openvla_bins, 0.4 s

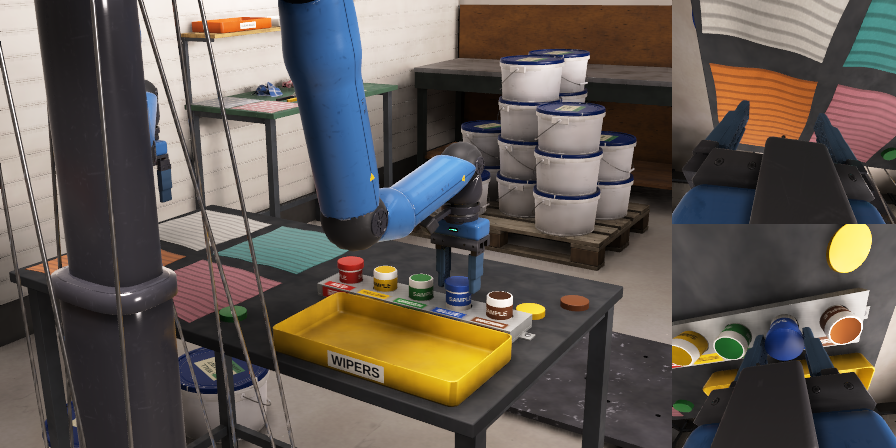R 226 106 1534, 3 95 30, 81 16 -57, 52. L -426 -71 1916, 3 95 30, 80 16 -58, 94. Base. Camera 1485, -3 -95 -30

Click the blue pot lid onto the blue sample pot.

128 133 129 128 128 128 114 128 128 128 128 128 128 255 128 128 128
